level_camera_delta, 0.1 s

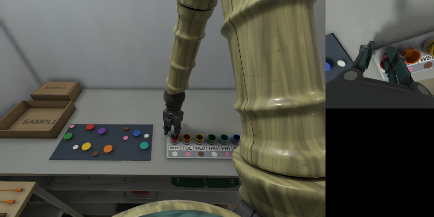R 47 595 475, 0 100 0, 81 0 -59, 37. Base. Head -24 42. Camera 639, 0 67 74, 100 0 0

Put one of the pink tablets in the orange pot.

R500500500500500500501 B500500500 E501500
